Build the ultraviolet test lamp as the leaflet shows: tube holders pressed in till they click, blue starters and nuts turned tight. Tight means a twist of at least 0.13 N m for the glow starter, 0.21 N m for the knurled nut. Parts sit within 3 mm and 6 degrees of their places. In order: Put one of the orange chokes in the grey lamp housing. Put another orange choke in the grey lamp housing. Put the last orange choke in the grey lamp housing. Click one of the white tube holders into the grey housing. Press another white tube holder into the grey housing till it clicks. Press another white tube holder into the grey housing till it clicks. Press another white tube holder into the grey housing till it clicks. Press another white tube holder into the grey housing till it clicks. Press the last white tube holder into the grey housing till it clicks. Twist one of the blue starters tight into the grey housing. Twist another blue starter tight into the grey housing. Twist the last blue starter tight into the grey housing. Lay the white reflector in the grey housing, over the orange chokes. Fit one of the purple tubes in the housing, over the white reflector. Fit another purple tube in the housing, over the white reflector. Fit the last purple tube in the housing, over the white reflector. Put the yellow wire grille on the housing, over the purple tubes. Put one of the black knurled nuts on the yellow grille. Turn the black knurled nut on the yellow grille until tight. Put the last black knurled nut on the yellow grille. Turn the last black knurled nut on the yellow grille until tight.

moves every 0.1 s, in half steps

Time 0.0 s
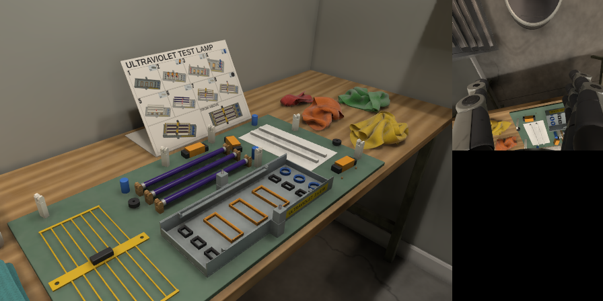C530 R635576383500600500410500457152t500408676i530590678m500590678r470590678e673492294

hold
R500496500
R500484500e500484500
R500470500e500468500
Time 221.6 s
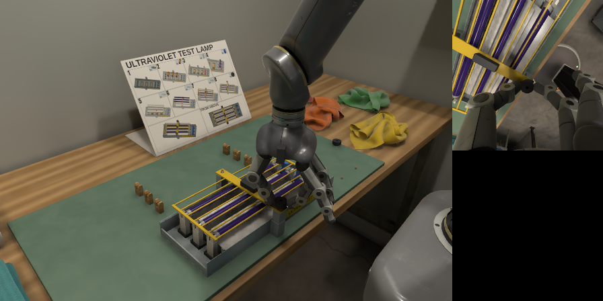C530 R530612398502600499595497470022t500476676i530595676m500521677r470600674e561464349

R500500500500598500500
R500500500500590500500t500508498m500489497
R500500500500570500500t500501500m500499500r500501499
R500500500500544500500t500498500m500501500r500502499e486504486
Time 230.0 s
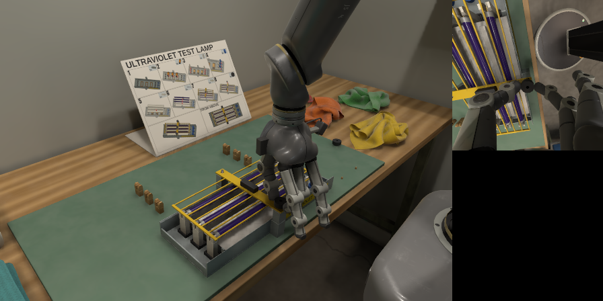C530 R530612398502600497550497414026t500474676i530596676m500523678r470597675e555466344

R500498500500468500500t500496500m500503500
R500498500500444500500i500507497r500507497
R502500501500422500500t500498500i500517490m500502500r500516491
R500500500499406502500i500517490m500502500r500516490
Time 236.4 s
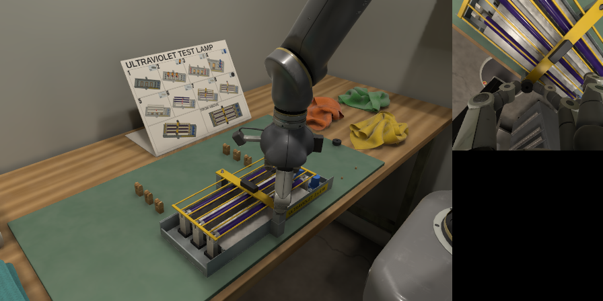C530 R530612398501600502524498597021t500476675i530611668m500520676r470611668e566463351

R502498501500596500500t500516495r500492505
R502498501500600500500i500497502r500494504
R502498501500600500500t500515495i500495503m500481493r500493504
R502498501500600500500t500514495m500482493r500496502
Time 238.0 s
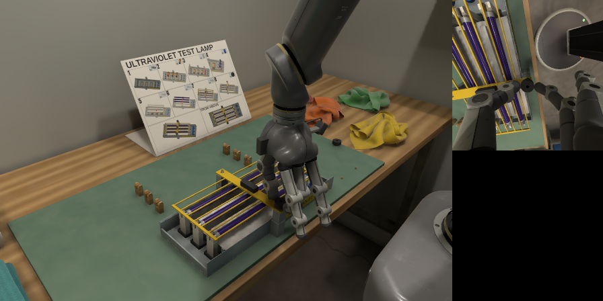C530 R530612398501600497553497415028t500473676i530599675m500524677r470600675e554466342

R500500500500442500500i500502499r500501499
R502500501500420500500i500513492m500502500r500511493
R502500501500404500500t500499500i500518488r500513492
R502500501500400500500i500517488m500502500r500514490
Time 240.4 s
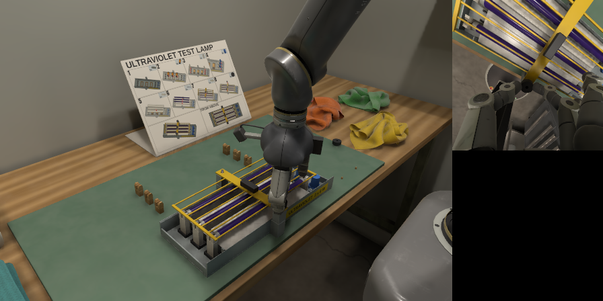C530 R530612398501600502540498592021t500476675i530608669m500520677r470607670e565463351

R500498500501598498500t500514495i500492505m500482493r500497502
R502500501501598498500i500492505m500483494r500495503
R500500500500600500500t500512496i500493504m500484494
R500498500502600501500i500496502r500497501
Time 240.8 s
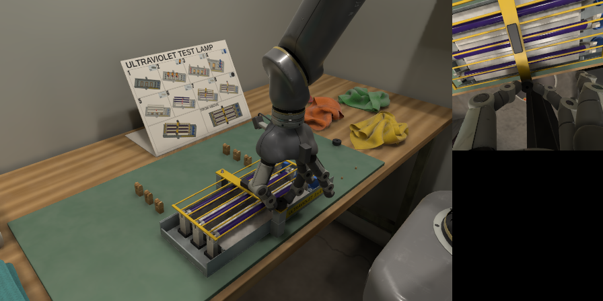C530 R530612398503600501589497546021t500476675i530600674m500520677r470603673e562464349

R500500500502598501500m500484494r500498501
R500500500500598500500t500511496i500499500m500485494r500498501
R500500500500598500500i500498500m500486495r500496502
R500500500500598500500i500498501r500497501
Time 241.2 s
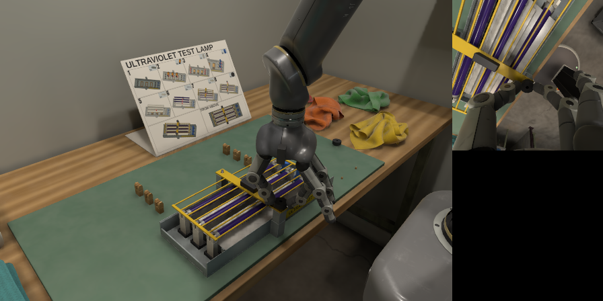C530 R530612398502600499593497463021t500476675i530597675m500520677r470599675e559465346

R500500500500598500500i500497501e474506482
R500500500500590500500t500506498i500499500m500492497
R498500499500570500500t500501500i500501500m500499500r500502500
R500500500500544500500t500499500i500502499m500501500
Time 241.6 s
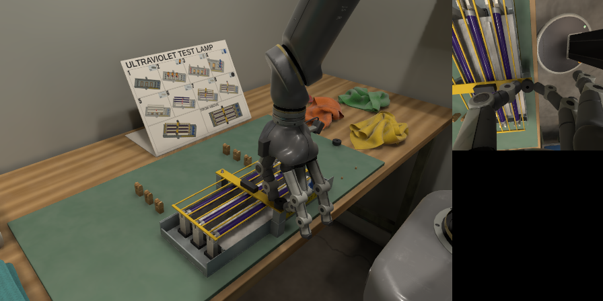C530 R530612398501600497554497416023t500476676i530597676m500522677r470600675e554466343

R500498500500518500500t500497500m500502500
R500498500500494500500t500496500m500503500r500499500
R500498500500470500500
R500498500500444500500i500505498m500502500r500505497
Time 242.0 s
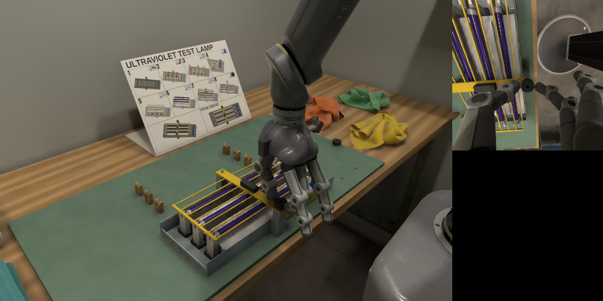C530 R530612398502600498559497419029t500473676i530597675m500524678r470599675e554466343

R500500500500420500500t500498500i500515492m500502500r500514491
R502500501500406500500i500517490m500502500r500515490
R502500501500402500500i500516489r500514490
R500500500500402500500i500514490r500513490
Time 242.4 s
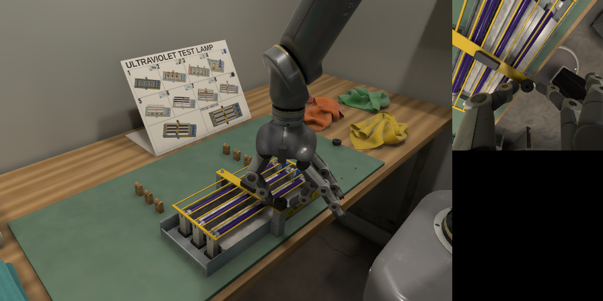C530 R530612398503600499599497485033t500471676i530616664m500527678r470616664e558465346

R500500500500402500500i500510492m500501500r500510492
R500500500500402500500i500506495
R500500500500402500500
R500500500500402500500r500502499
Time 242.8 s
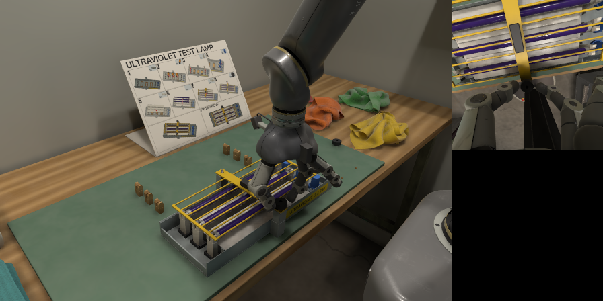C530 R530612398502600502582497558033t500471676i530624658m500527678r470624658e562464348

R500500500498402499500i500501499
R500498500498404499500
R499498502499404502500
R500500500499412502500t500504500m500496500
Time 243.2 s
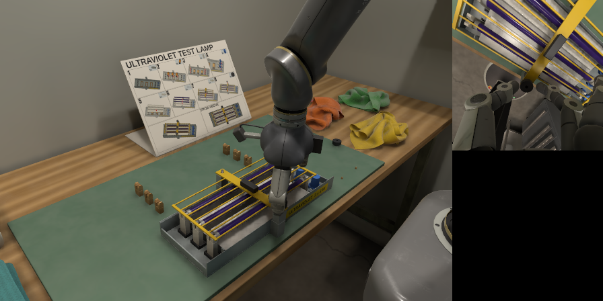C530 R530612398501600502520497598033t500471676i530624657m500527678r470625657e565463350

R500502500500430500500
R500502500500454500500t500504500m500496500
R500500500500480500500t500500501m500500501
Rt500506498i500498502m500492497r500498502
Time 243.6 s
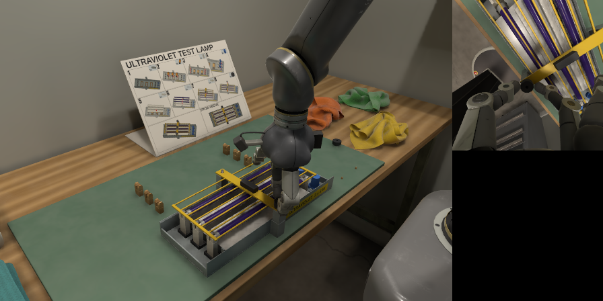C530 R530612398500600503491497600028t500473676i530624657m500524678r470625657e566463351

Rt500514495i500493506m500480492r500494505
Rt500521491i500493506m500470486r500493506
R501500503500512500500t500519493i500492506m500475489r500493506
R502498501500532500500t500520493i500492506m500474489r500492506
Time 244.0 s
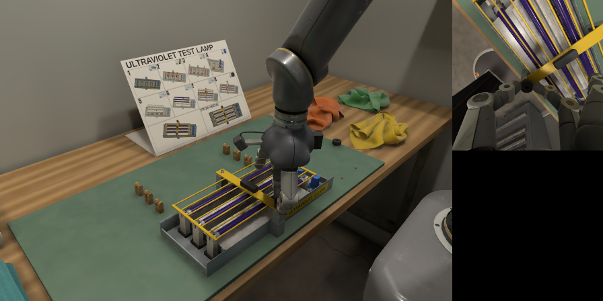C530 R530612398500600503498497600022t500475675i530616664m500520676r470618663e566463351

R502498501500556500500i500492506m500474489r500492506
R502498501500580500500i500492505r500492506
R502498501500596500500t500519493i500492505r500492505
R502500501500600500500t500518493i500492505m500475490r500495503
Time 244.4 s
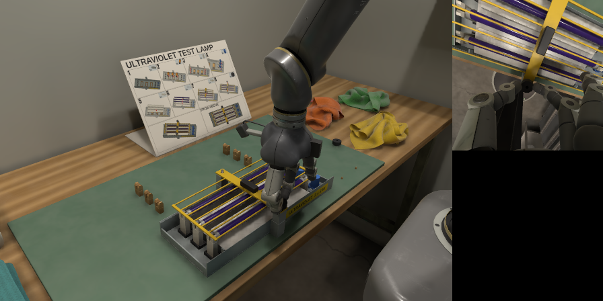C530 R530612398502600502558498581022t500475675i530606671m500520677r470607671e564463350

R502500501500600500500i500492505m500476490
R500500500500600500500t500517494i500493504m500477491r500496502
R500500500500600500500t500516494i500496502m500478491r500495503
R500500500501600498500
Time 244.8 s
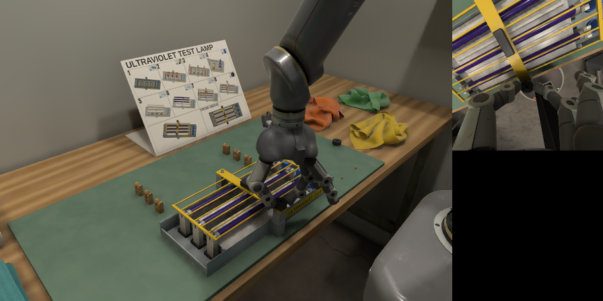C530 R530612398502600500597498526022t500476675i530599675m500521677r470603673e561464348

R501500498501598498500i500498500r500496502
R501500498500598500500i500498501m500479492r500498501
R500500500500600500500t500515495i500497501
R500500500500600500500i500497501r500498500
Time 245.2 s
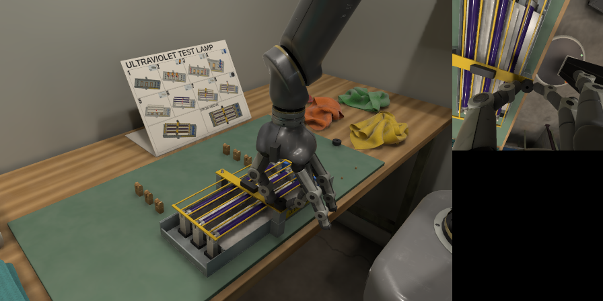C530 R530612398502600498582497443022t500476675i530596676m500521677r470600675e557465346

R498500499500590500500t500508497i500499500m500488496r500499500
R498500499500570500500t500501500i500502499m500499500r500501500
R500500500500546500500t500498500m500501500
R500498500t500497500m500502500
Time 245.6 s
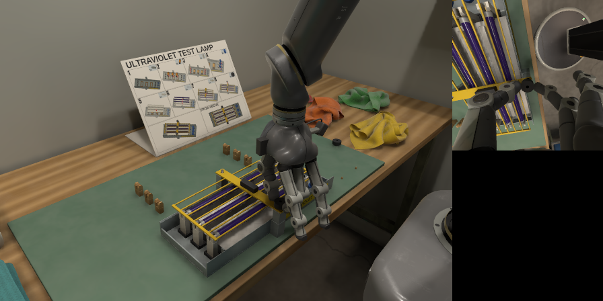C530 R530612398501600497547497412024t500475675i530597675m500522677r470601674e554466343

R500498500500492500500t500496500m500503500
R500498500500464500500
R500498500500436500500i500506497m500502500r500504497
R502500501500408500500i500515492m500502500r500511493
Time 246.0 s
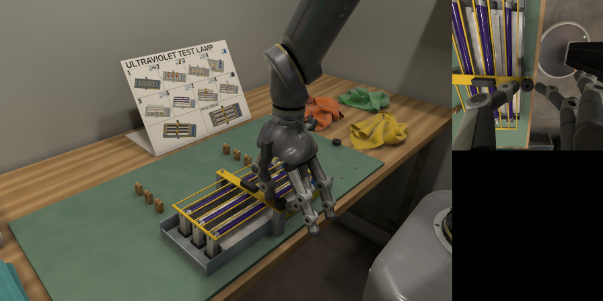C530 R530612398502600498576497435030t500471676i530600674m500525677r470602673e556466344

R502500501500392500500t500499500i500519488m500502500r500517488
R500500500500388500500i500517488r500515490
R500500500500388500500i500513490r500513490
R499500502499390502500i500509493m500501500r500508493
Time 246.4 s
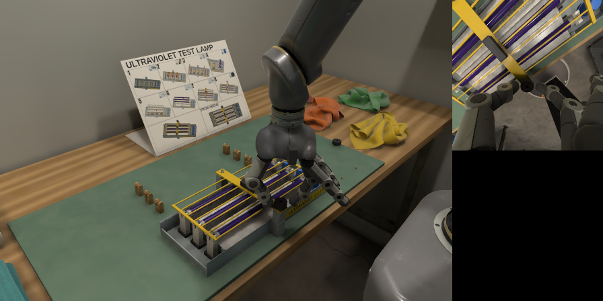C530 R530612398503600500599497516032t500471676i530621660m500527677r470621661e560464347

R499500502499394502500r500504496
R500500500500396500500r500503497
R501500498500396500500i500501499r500503497
R501500498503392497500
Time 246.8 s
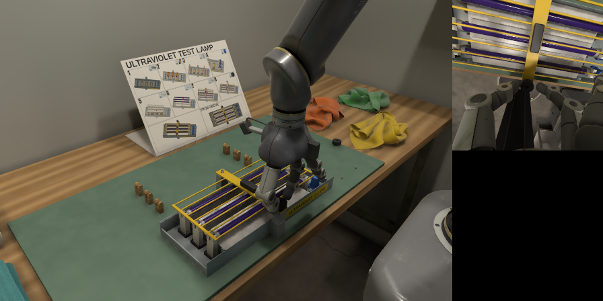C530 R530612398502600503555497583033t500471676i530624657m500527678r470618662e564464350

R500502500508394496500r500503497
R499504497510414497500r500503497
R501504498509440499500t500504500m500496500r500507494
R500502500506470500500r500508493
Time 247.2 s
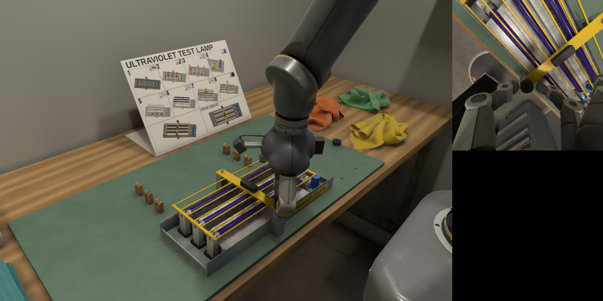C530 R530613398501600509502491600032t500471676i530624657m500527678r470617663e567463349

R500500500502492501500t500504500
Rt500499500m500496500
hold
Rm500496500
Rt500507498i500499501m500491497r500502498
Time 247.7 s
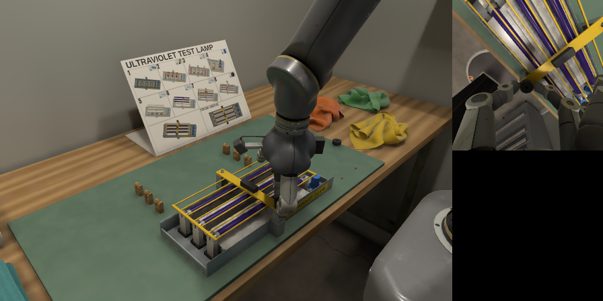C530 R530613398500599510499490599026t500472676i530624657m500522678r470622660e567463349

Rt500519493i500494505m500475489r500499501
Rt500529488i500493506m500462479r500495504
R500500500t500529487i500492506m500460477r500493506
Ri500492506m500459478r500492506
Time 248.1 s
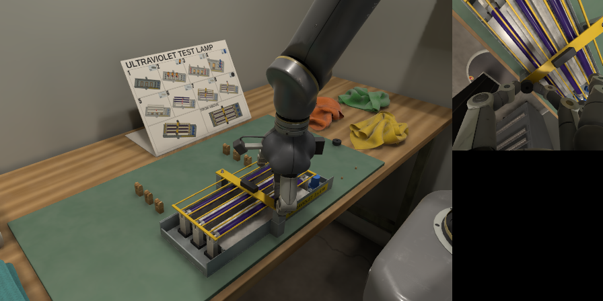C530 R530613398500599510499490599021t500476675i530616664m500520677r470616665e567463349

Ri500492506r500492506
Ri500492505r500493505
Ri500492505
Ri500492505r500498501
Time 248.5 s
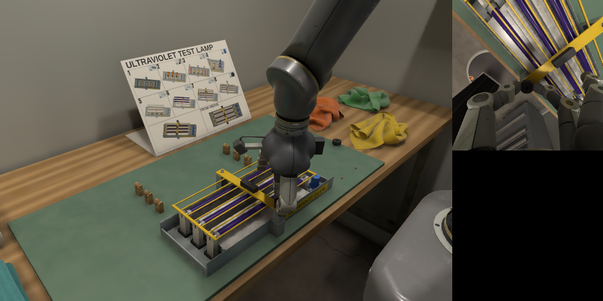C530 R530613398500599510499490599021t500476675i530608669m500520677r470608670e567463349

R502498501500502500500i500492505
R502498501500516500500i500492504r500499501
R502498501500532500500i500494503r500496502
R500498500500550500500t500528488i500495502r500496502
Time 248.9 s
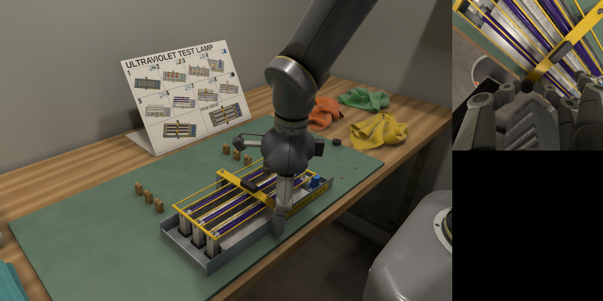C530 R530613398502600510517490598020t500476675i530598675m500519677r470605672e566463349

R500498500500562500500
R498498499500566500500i500497501r500497502
R499498502501566498500r500496502
R500498500501566498500
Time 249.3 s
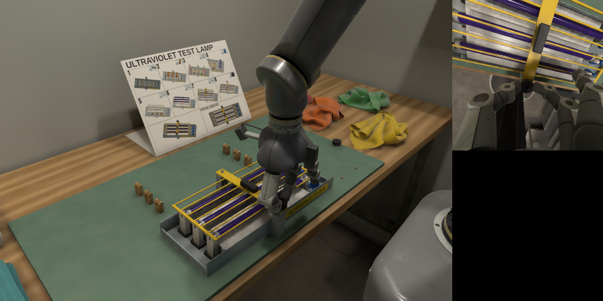C530 R530613398507599507562490578019t500477675i530595676m500519677r470601674e562464348

R499498502502564501500
R500500500502552501500r500498501
R500500500500538500500
R500498500500520500500e490504492
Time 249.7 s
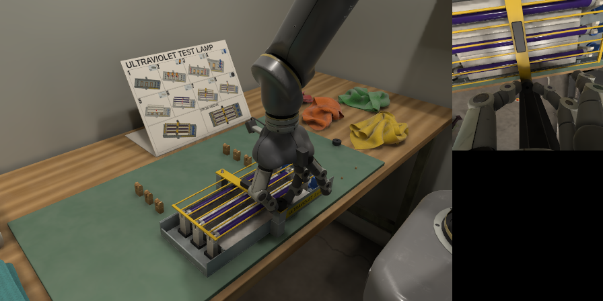C530 R530613398509599505585490551019t500477675i530595676m500519677r470598675e559465347

hold
hold
Rt500525489m500461479r500499500
R500498500500498500500t500512496m500480492
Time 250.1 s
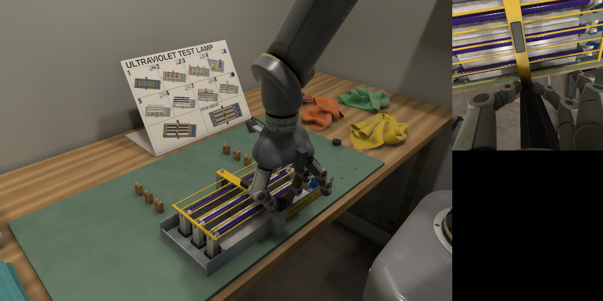C530 R530613398509599505585490552019t500477675i530595676m500519677r470597676e558465346

R500498500500496500500t500499500m500500501r500501500
R500496500500496500500t500498500m500501500r500501500
R500494500500496500500t500498500m500502500
R502486501t500497500m500503499
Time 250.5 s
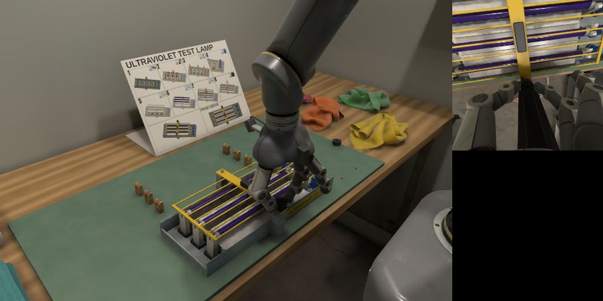C530 R530612398509599505583490555025t500474675i530595676m500522678r470598675e559465346

R502476501
R506462508500496500500i500502499m500503500r500502499
R512452519500490500500t500497500i500515492m500505500r500514492
R524458540500478500500t500496501i500520489m500505501r500515491
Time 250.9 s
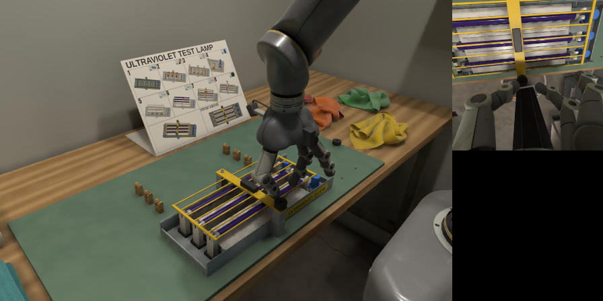C530 R532603401508600506580490560032t500471675i530603672m500526677r470606671e568462345

R537470562500468500500i500517490m500505501r500513492
R546484578498460499500i500514490r500509494
R552494587498454499500i500511491r500507494
R556500588500452500500t500499500i500509493r500506495
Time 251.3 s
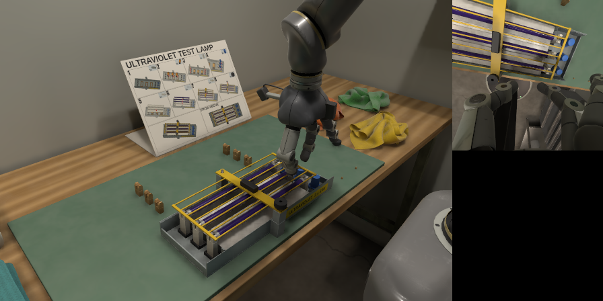C530 R543600419505600507556491582038t500469676i530621660m500530678r470617663e570462349

R555500590500452500500r500508493
R555500590500452500500
R556500592500452500500
R558500593500450500500
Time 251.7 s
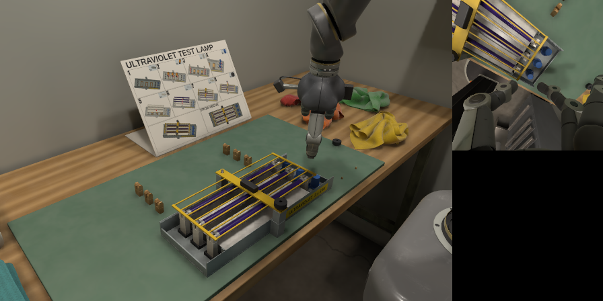C530 R554600437502600507527492596038t500468676i530625657m500530678r470624658e567465360

R559500596500448500500
R560500598500448500500
R560500600500446500500
R561498603500446500500
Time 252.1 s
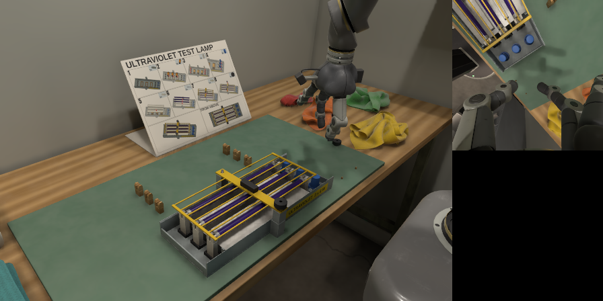C530 R568600461499600506481494598038t500468676i530625657m500530678r470624657e568470376

R563498603500446500500
R563500603500446500500
R564500601500446500500
R562502601500446500500
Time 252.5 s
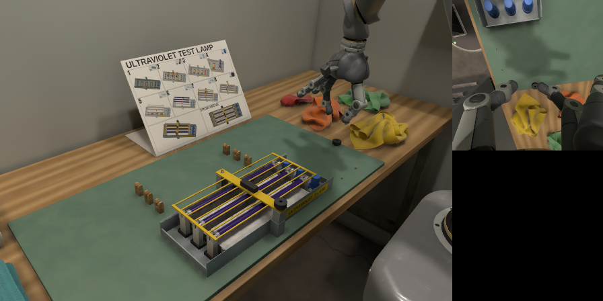C530 R581600481497600504447495585038t500468676i530625657m500530678r470624657e574480394

R555508590502452501500
R546518574502460501500
R529534549502474501500
R515550529503486499500
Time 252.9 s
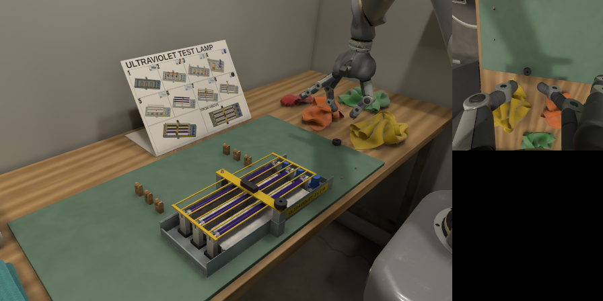C530 R591605498496600502424495565038t500468676i530625657m500530678r470624657e582492408

R506560513503494499500
R499562502
R499560497
R501552498
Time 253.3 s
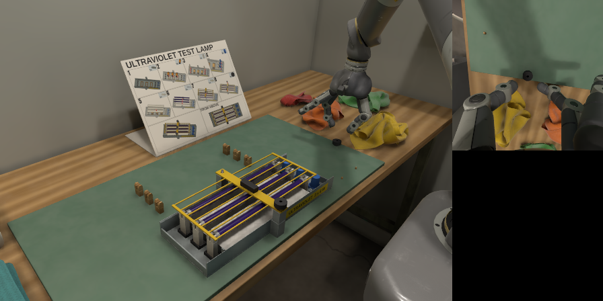C530 R592620499496600503422495563039t500468676i530625657m500530678r470624657e582498414

R500536500
R500522500
R500508500
R501502498
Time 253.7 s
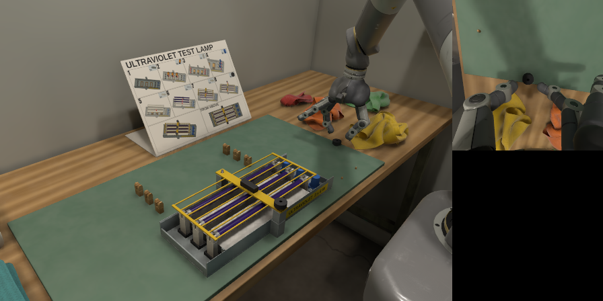C530 R592624500496600503422495563039t500468676i530625657m500530678r470624657e583500416

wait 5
R498500499
hold
hold
R500502500
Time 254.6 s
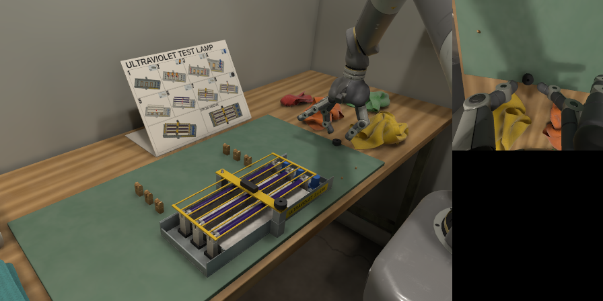C530 R591624499496600503422495563039t500468676i530625657m500530678r470624657e582500415

R497508501
R496516501500502500500
R496526501
R496532499500502500500t500504500m500495500
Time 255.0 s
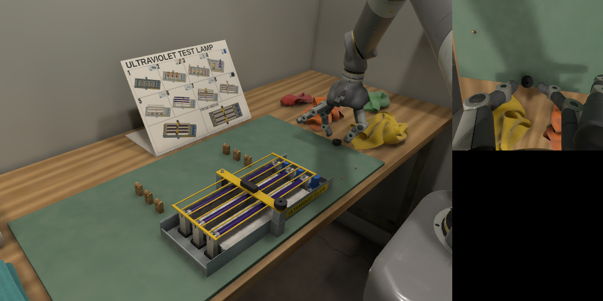C530 R591627499496600503423495563039t500468676i530625657m500530678r470624657e582502417

R498526499500502500500t500505500
R500516500t500505500m500495500
Rt500505500m500495500
Rt500505500m500495500
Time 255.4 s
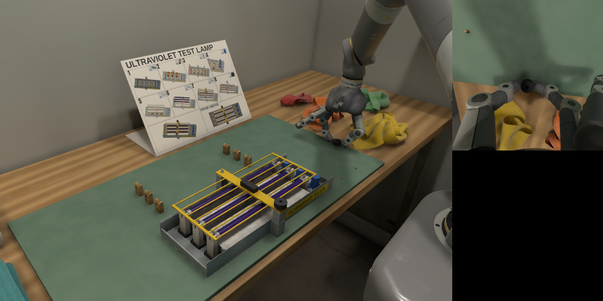C530 R591631499496600503423495564029t500472676i530625657m500525678r470624657e582504418

Rt500505500m500495500
Rt500505500m500494500
Rt500506498m500490496r500499501
Rt500517493i500496503m500473488r500494505
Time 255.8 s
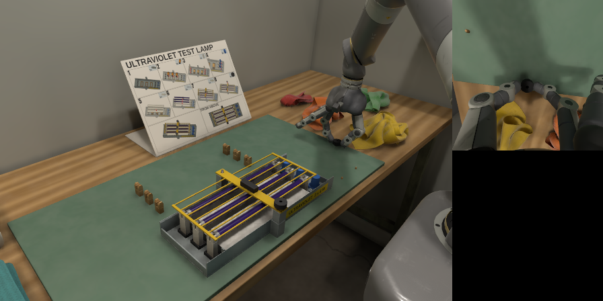C530 R591631499497600503423496564023t500475676i530625657m500521679r470624657e582504418

Rt500527487i500492506m500460477r500493506
Rt500529486i500493506m500458476r500492506
R498498499t500529487i500492506r500492506
R498486499i500492506m500457476r500492506
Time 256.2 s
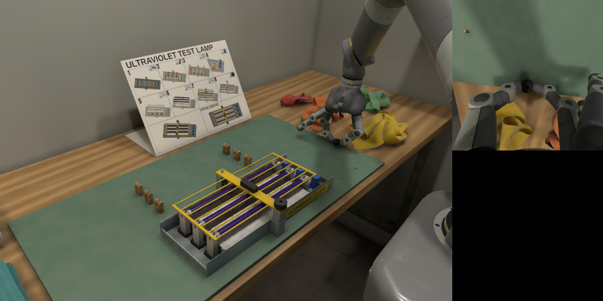C530 R591631499496600503423495564019t500477675i530616664m500519677r470615664e582504418

R500472500i500492506r500492505e493488491
R500452500i500492505r500492505
R496436499500498500500i500492505r500492505
R481432487500488500500r500492505
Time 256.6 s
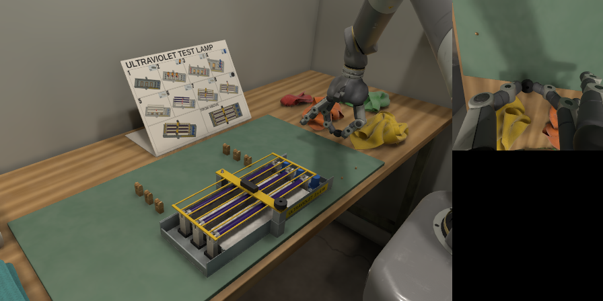C530 R590621499496600503423495564019t500477675i530606671m500519677r470606671e581499414

R465442473500474500500i500494503r500492504
R439460457498458499500
R421478442498444499500i500496502r500495502
R407488433498434499500i500495502r500496502
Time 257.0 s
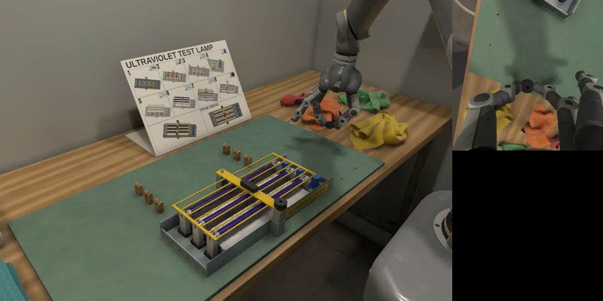C530 R580612492496600502410495543019t500477675i530600674m500519677r470598675e579489406

R400492428498430499500
R399496427500430500500
R399496426500430500500i500498501
R401494426498430499500
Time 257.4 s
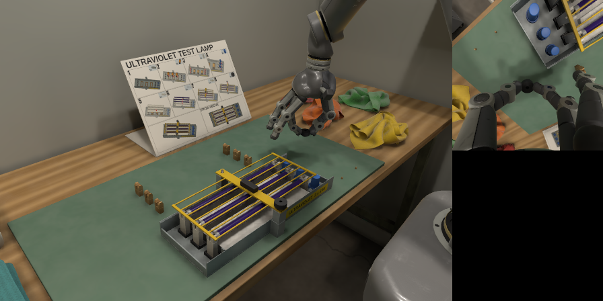C530 R558611476495600500401495490019t500477675i530596676m500519677r470594677e575482397

R400494428497428501500
R400496428497430501500
R401496426498430499500
R399494426498430499500
